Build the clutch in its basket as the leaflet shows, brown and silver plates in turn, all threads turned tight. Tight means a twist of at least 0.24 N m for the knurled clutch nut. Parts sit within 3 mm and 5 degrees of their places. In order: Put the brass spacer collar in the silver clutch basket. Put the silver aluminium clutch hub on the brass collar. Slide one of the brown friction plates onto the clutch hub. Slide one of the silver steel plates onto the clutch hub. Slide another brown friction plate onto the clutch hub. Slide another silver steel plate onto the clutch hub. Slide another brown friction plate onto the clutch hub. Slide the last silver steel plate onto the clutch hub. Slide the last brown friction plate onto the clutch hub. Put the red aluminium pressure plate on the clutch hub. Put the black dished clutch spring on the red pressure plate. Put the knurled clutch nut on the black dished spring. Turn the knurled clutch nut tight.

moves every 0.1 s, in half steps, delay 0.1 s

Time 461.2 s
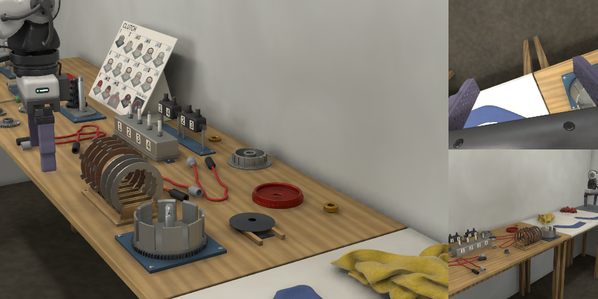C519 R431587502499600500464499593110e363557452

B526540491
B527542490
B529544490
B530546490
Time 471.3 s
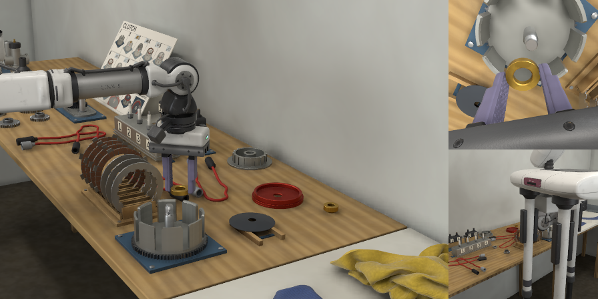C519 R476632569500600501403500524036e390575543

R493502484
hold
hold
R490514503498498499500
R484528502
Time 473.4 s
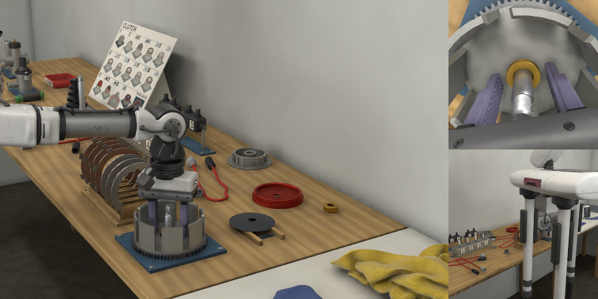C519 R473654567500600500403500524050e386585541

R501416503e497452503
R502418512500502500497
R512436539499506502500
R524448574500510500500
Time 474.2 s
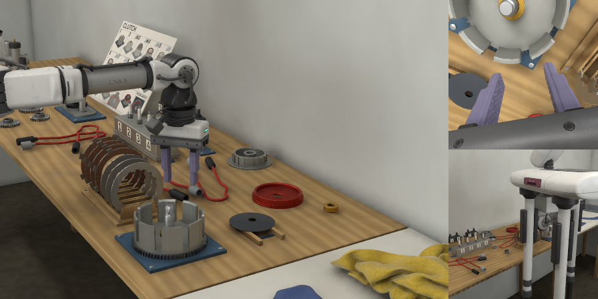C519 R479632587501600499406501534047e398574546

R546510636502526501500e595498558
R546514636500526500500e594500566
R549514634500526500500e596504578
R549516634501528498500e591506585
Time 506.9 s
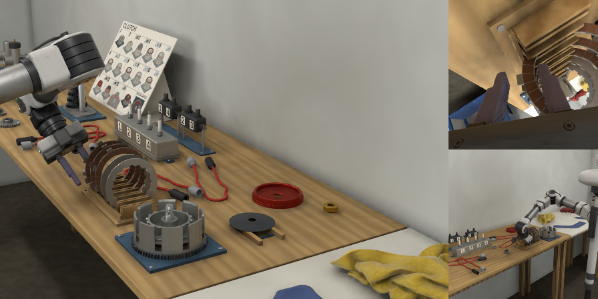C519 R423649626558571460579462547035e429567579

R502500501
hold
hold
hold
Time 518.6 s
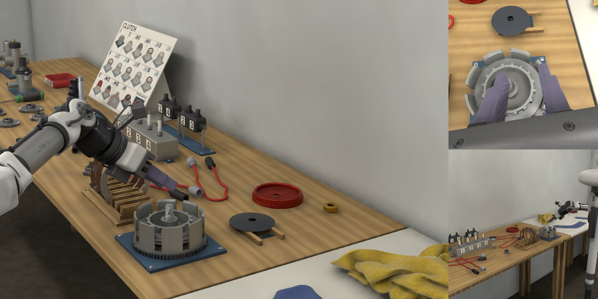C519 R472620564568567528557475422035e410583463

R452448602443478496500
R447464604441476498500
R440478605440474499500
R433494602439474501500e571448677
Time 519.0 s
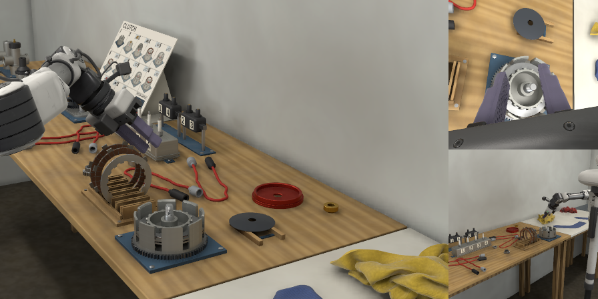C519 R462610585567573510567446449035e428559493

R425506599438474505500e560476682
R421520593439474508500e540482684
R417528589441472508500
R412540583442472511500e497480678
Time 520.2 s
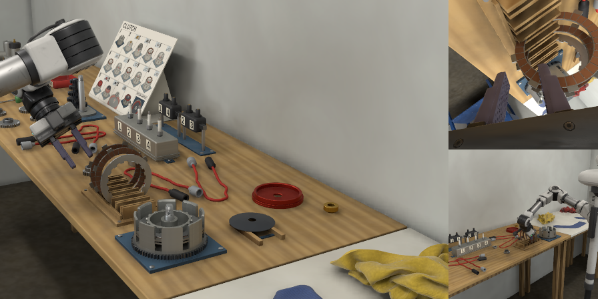C519 R420639625559570461579459546035e428561577

hold
hold
R498498499500500500500
hold
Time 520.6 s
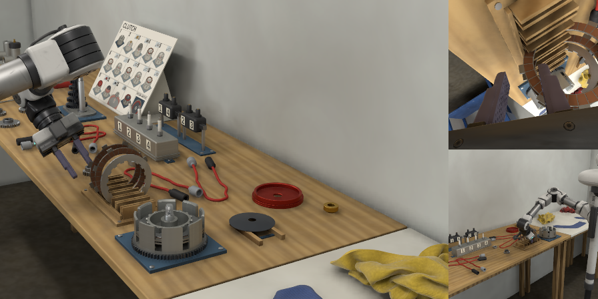C519 R421642624559571460579461547035e428563577

R509508493
R525522482500502500500
R534532475
R531532478
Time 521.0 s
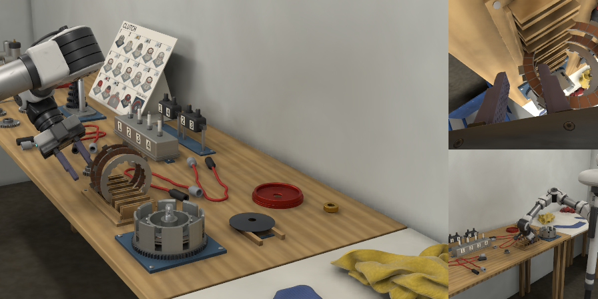C519 R424644622558570459579462547035e430564575

R520522487500500500475
R511512494
hold
hold
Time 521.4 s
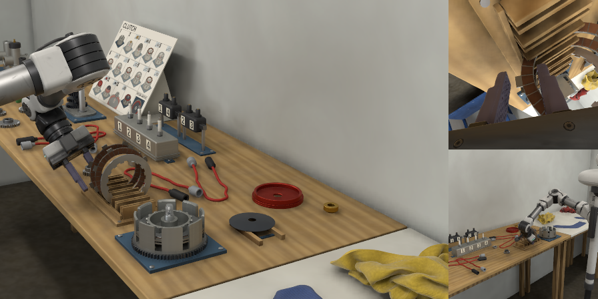C519 R428648620558570459580461547022e432566573

hold
hold
hold
R500472500
R501446503501502498500e494462489
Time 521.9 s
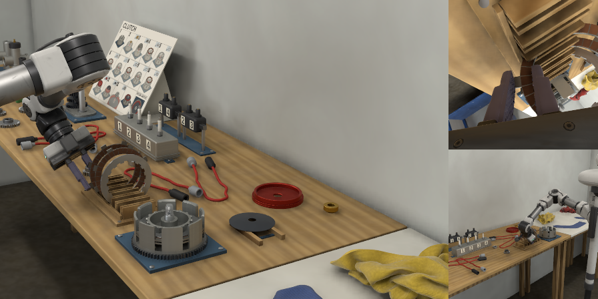C519 R428648620558570459580462547021e432566573

R517432511509508493500e491454485
R536434523519518486500
R563438541533532477500
R582440553545544469500
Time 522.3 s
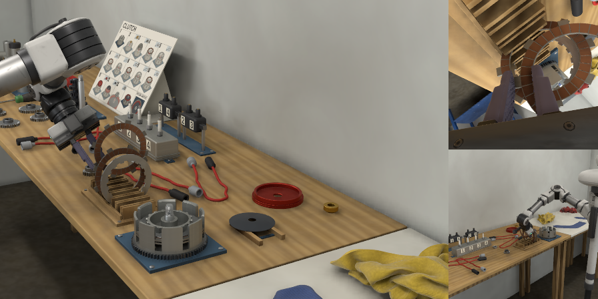C519 R434634624559570461580450532021e430557570

R596446550555550464500e497484492
R601454534558552463500e500484483
R601466506560552464500e510488465
R596478476562554465500e518492445
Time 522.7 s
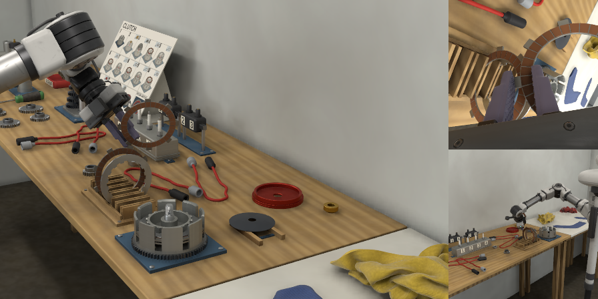C519 R454624631563569466567429480021e431555566

R584492448564552465500e522490425
R570500429563552467500e526500409
R556508415564552470500e535526393
R547516405563552472500e532534383
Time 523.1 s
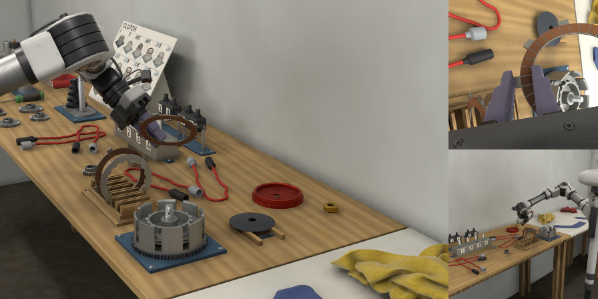C519 R469624618568568472534437430021e436556549

R538522397565552472500e521528379
R531524392565550472500e508522378
R526530388562548475500e501528375
R524536387558546478500e494534377
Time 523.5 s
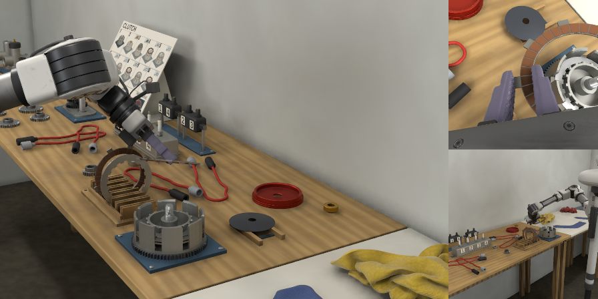C519 R475629596572566478495473404021e439561524

R519540404547536485500
R513538430533526487500
R508526464517514494500
hold
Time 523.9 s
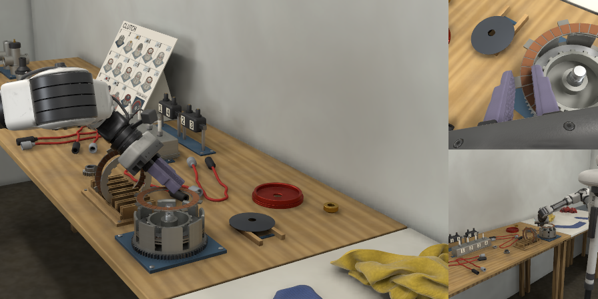C519 R479636581574564481475500403021e438568507

R501500498
hold
hold
R502512501501498498500
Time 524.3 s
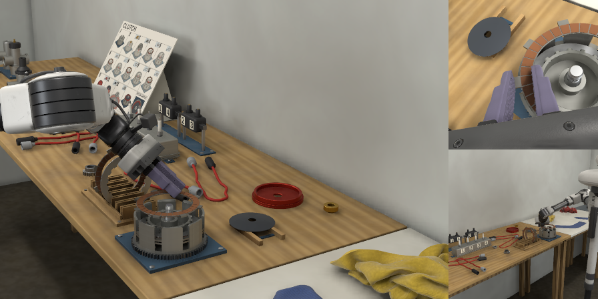C519 R479636581574564481475500403021e438568507

R503524499
R503528499
R500520500500500500510
R499510502
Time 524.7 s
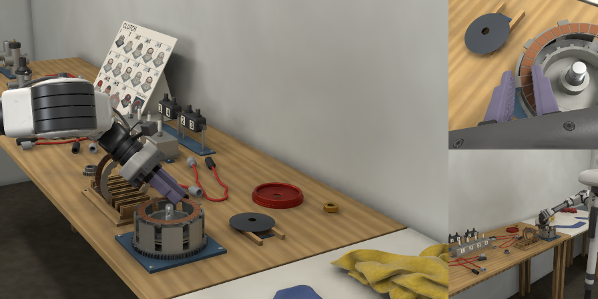C519 R479641581575564481475501403021e438571507

hold
hold
hold
hold
R488484504507502505500
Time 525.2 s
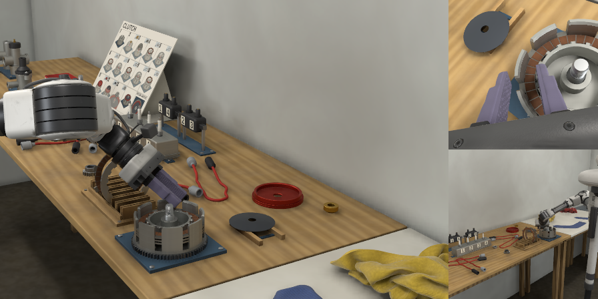C519 R479641581575564481475500403031e438571507

R475468509516506515500
R456462517534512533500
R442468526547518549500e485524446
R435480532555526561500e487544447
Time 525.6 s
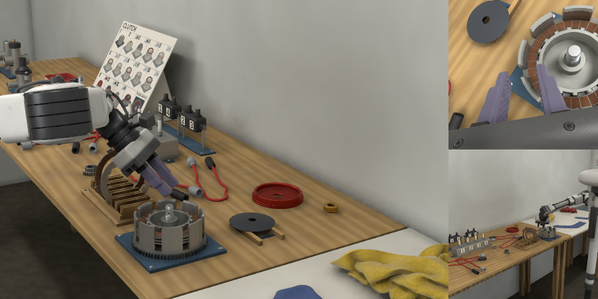C519 R471635584559580491466514407031e436573500

R434492536555530567500
R434502536551532570500
R434504536546532573500
R436506535541532575500
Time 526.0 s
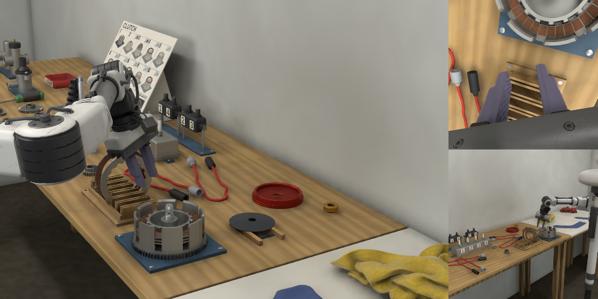C519 R457634591516598515438522425031e435587493

R438506535538532578500e491586490
R439502534533532578500e489584496
R443496529527528578500e487582499
R452494522521522567500e488572504
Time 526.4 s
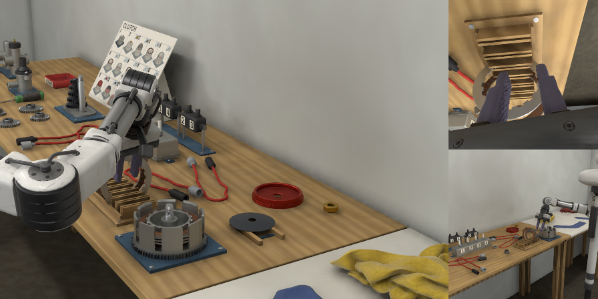C519 R445634598471587539417497444031e433604492

R465492516514516551500e488554502
R481494510508508529500e493530501
hold
hold
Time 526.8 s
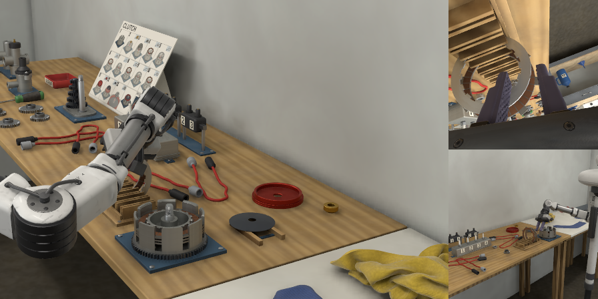C519 R440633600454575547416481449031e431611493

R500502500500500500500
hold
R494508504
R486520514497502501500
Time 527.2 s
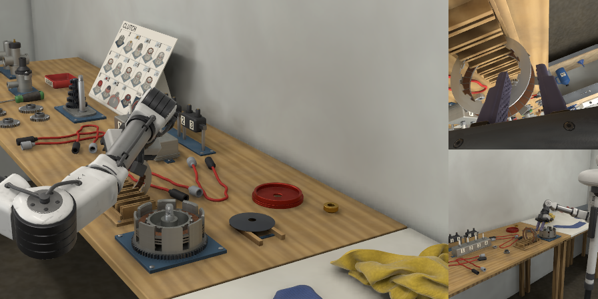C519 R440634601454575547416481449031e431612493

R478532521497502503500
R476536523
R479532520
R485524516
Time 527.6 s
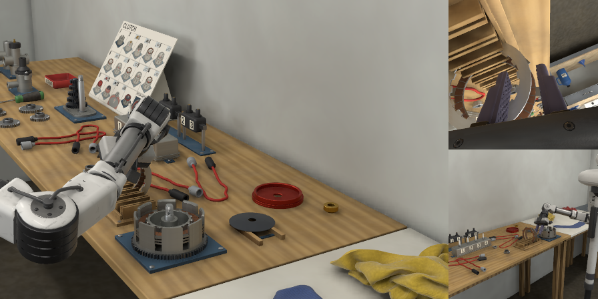C519 R436640605453575547416479450031e431616495

R492516510500500500477
hold
R499502502
hold
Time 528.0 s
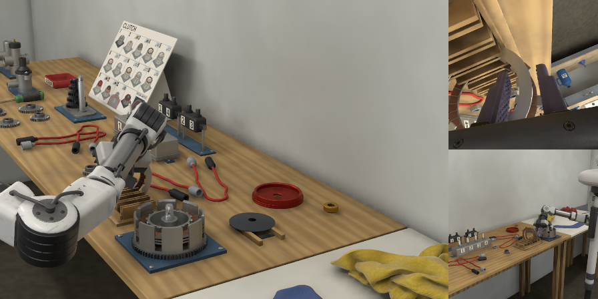C519 R435642606453575547416479450031e431617496

hold
hold
hold
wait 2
R500476500e506482500
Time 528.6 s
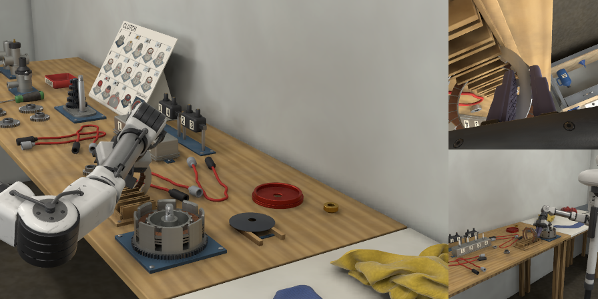C519 R435642606453575547416479450017e431617496

R503452499501498498500e511468500
R511444489503494486500e507464492
R523452475508488475500e499468480
R541466456512478455500
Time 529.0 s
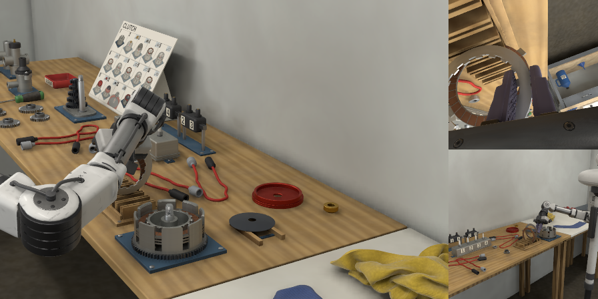C519 R437633604458578547416487447017e432610494

R557476443514468439500
R565486436513462430500e473482448
R562492437510460428500e468488446
R561496439505460429500e465490447
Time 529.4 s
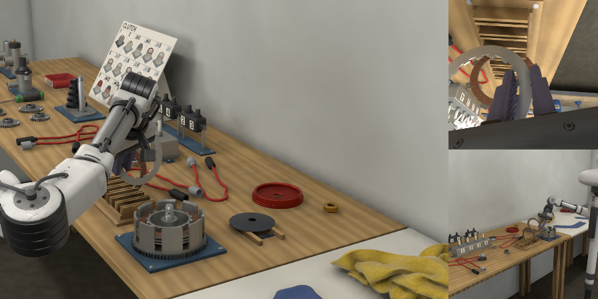C519 R449630592484587547436527428017e427607484

R558498442501458429500e464496451
R558500442495458427500e461500452
R556500443492458428500e456502450
R556502443488458428500e452500448
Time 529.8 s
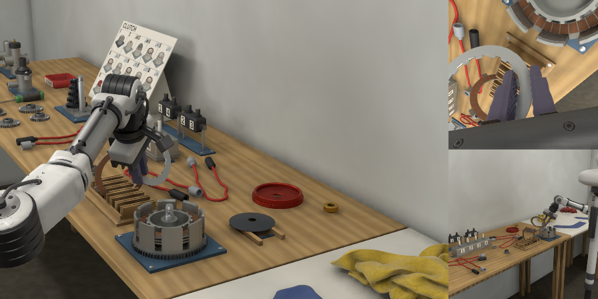C519 R461630580515588545479547414017e419607474

R556502443484460429500e449500449
R554504440479462429500
R555504438476462430500
R554510436471464432500
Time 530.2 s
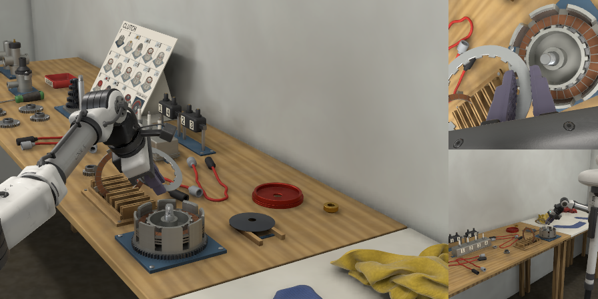C519 R472631568544579542525534409017e409608464

R553514437471468434500
R543520446474476446500
R531522461479482461500
R516516481487490480500
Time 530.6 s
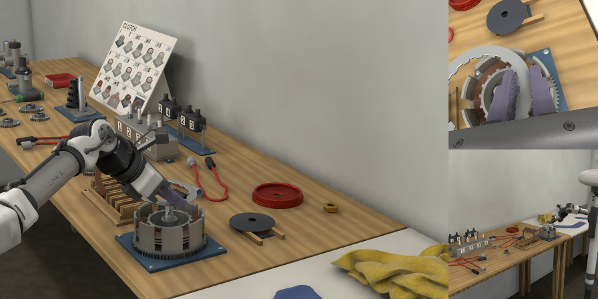C519 R481634557564566539550503413017e397611458

hold
R500502500
hold
hold
R498516499505502498500
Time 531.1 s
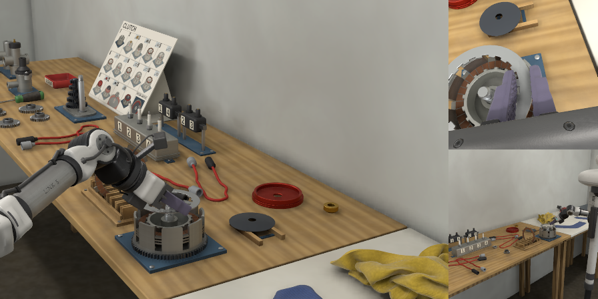C519 R482636556566565539551499414017e397611457

R496530499507504494500
R498534499
R500524500501502498510
R500514500
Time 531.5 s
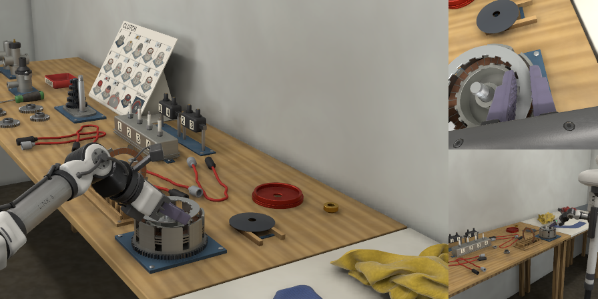C519 R481641556568562539550500413017e393617457

hold
hold
hold
hold
R488476497496498499500
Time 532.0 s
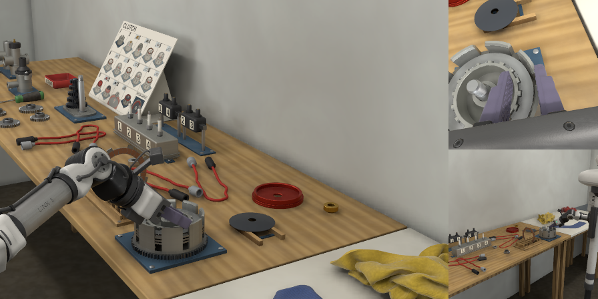C519 R481642556568562539549500413027e393618458

R475446498488496497508
R460414514472490495500
R455398536457484494500
R451402562447480494500
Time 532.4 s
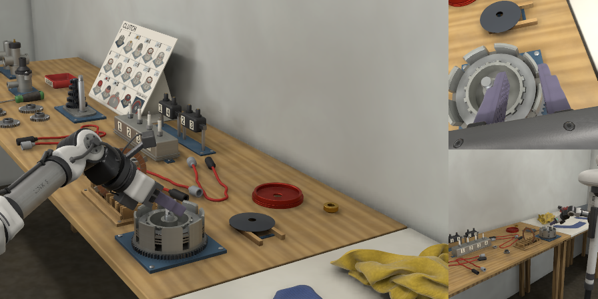C519 R477632556568564536552492415035e396608456

R450418581440478493500
R442442595436474493500
R438462600432472496500
R431482602433472501500
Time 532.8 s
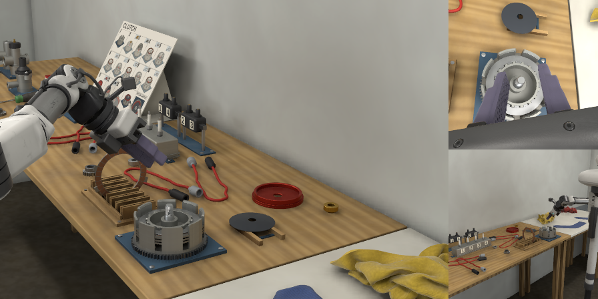C519 R465614574567572516564454439035e423570478

R425496599432472503500
R418510596433470505500
R415520593432470507500
R414532590435470511500
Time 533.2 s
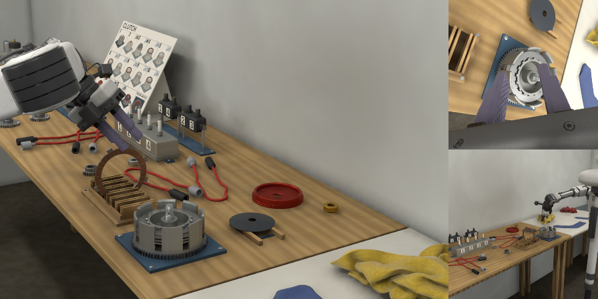C519 R450613594565576494574436480035e435553516

R413542588436470513500
R411554583440472515500
R413564577444474516500
R428578561453478515500e479534647
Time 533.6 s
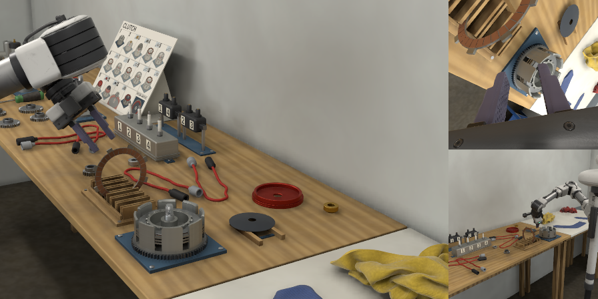C519 R432622611562574473579443523035e435556553

R448584544460482514500e473526614
R479576520471486512500e483526569
R500562504481490510500e498532532
R508536497491494505500
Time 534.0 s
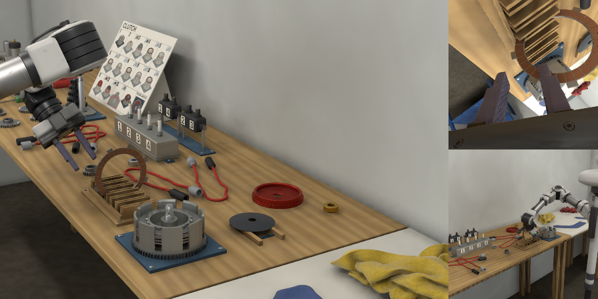C519 R424638618559571461579459545035e432562570

hold
hold
hold
hold
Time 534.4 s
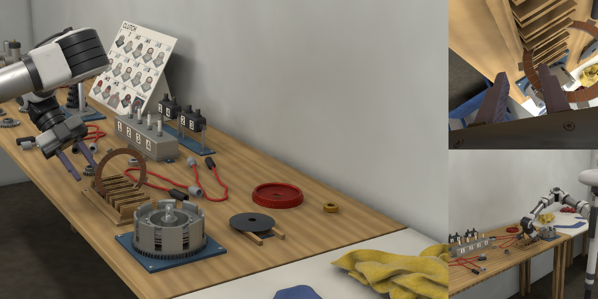C519 R424641618559571460579461548035e432563570

R518518488500502500500
R531534478
R535540473497502501500
R525530482499502502475
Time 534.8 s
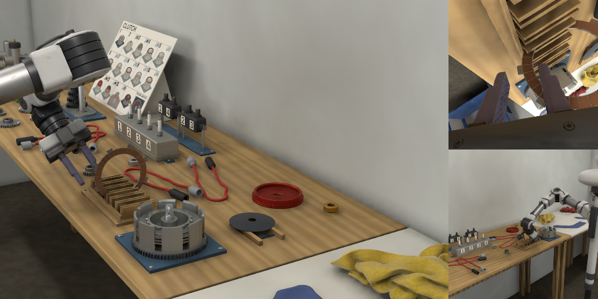C519 R428645615558570460579461547035e434565567

R516516492
hold
hold
R500500500
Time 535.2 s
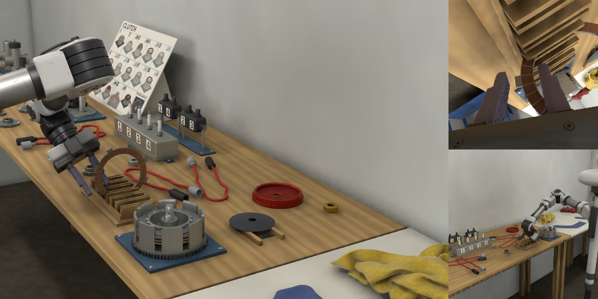C519 R431648613557571459580462546030e435566566

hold
hold
hold
hold
R500476500
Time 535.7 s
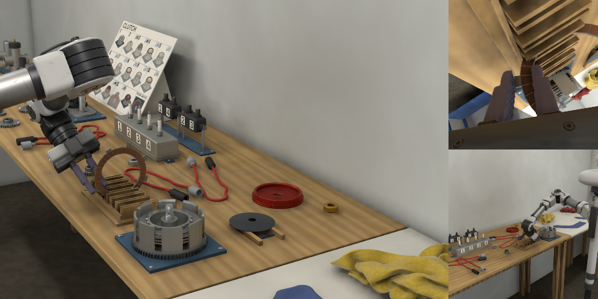C519 R431648613557571459580462546021e435566566

R503452499501500498500e494466489
R510442491510508491500e495456476
R522450483521520485500
R540466471536536476500
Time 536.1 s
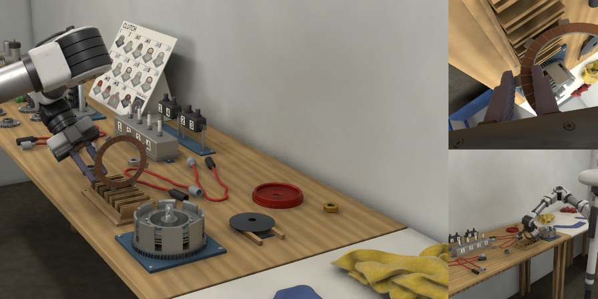C519 R433638612559571460580455539021e435559561

R556478462547546469500
R560488458553550465500
R560492459555550464500e508488432
R557496460557552465500e507492436
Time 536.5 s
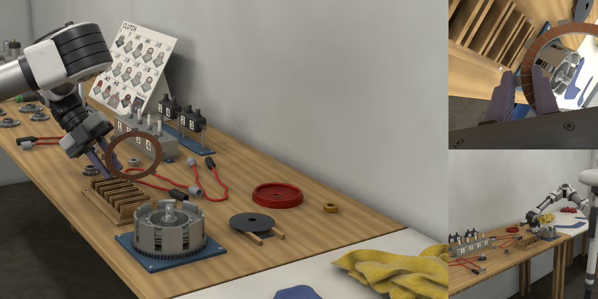C519 R444635604562570465572432492021e437557547

R554498462558552468500
R552500463558550469500
R553502465560550470500
R553502465560550470500
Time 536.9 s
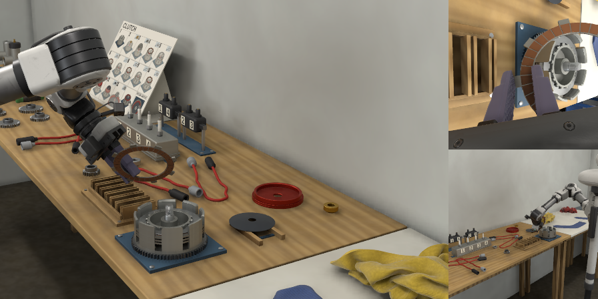C519 R455635596566569471545432442021e439558534

R555502464561550471500
R555502464563550472500e501524434
R556500462562550473500e499526428
R560500459562548473500e496532429
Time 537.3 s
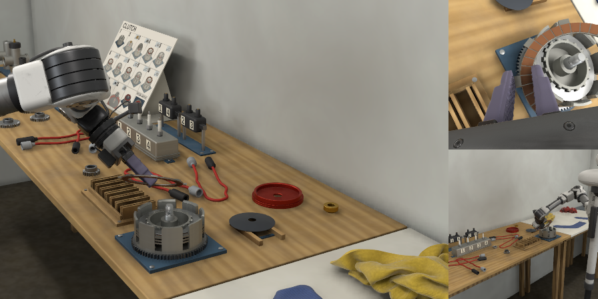C519 R467636589571567476506460408021e439563520

R561500460561546477500e494536424
R555502464551538480500e493534437
R541502473538528485500e493526452
R523500486521516491500
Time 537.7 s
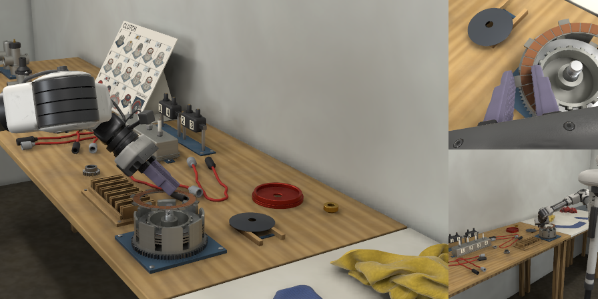C519 R478636582574564480477496403021e438570507

hold
R500500500
hold
hold
R500512500499498502500
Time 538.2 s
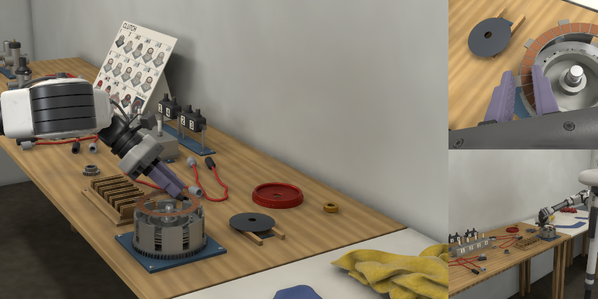C519 R479636581574564481475500403021e438570506

R500524500500496500500
R500528500
R499522502502498501510
R499512502
